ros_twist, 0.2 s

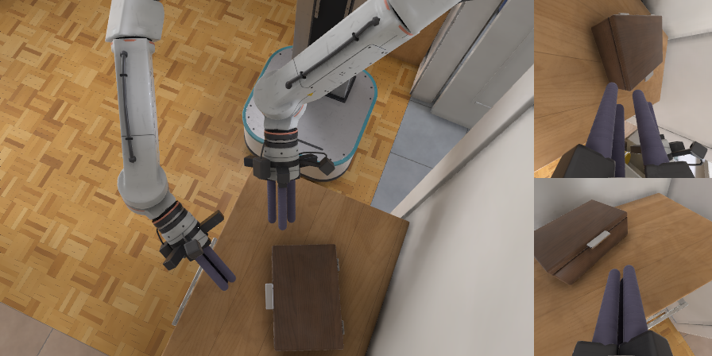R 863 87 53, 34 80 -50, 81 1 58, 8. L 712 143 86, 70 33 -63, 57 27 78, 28. Camera 936 206 955, -32 -14 -94, -40 92 0

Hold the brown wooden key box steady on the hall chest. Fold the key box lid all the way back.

right_twist: {linear: {x: 0.000, y: 0.000, z: 0.000}, angular: {x: 0.00, y: 0.00, z: 0.00}}
right_gripper: {position: 0.000}
left_twist: {linear: {x: 0.000, y: 0.000, z: 0.000}, angular: {x: 0.00, y: 0.00, z: 0.00}}
left_gripper: {position: 0.028}
